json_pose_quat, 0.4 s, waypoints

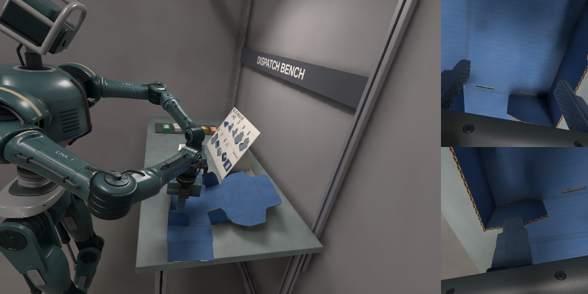R 472 -118 81, -9 -2 -100, 100 0 -9, 0. L 514 49 89, 0 0 -100, -100 1 0, 100. Base. Camera 442 -797 648, 19 89 -41, 98 -14 14
{"right": {"position": [0.472, -0.118, 0.081], "rotation": [0.027, -0.705, -0.708, 0.037], "gripper": 0.000}, "left": {"position": [0.514, 0.049, 0.089], "rotation": [0.001, 0.704, -0.710, 0.000], "gripper": 0.100}, "base": [0.000, 0.000, 0.000]}

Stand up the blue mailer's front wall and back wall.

{"right": {"position": [0.467, -0.119, 0.063], "rotation": [0.032, -0.705, -0.707, 0.045]}, "left": {"position": [0.575, 0.104, 0.110], "rotation": [0.002, 0.704, -0.710, -0.002]}}
